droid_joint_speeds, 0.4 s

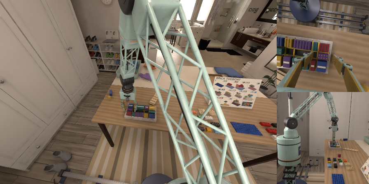R joints -33 42 116 1 21 -147, 601 375 64, 0 0 -100, 0 100 0, 90. Torso joints 147. Base. Camera 63 221 783, 73 10 -67, 13 -99 0

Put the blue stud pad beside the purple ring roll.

[-0.04, -0.02, -0.20, -0.03, 0.22, 0.39, 0.49, 0.000, 0.000, 0.000, 0.000]
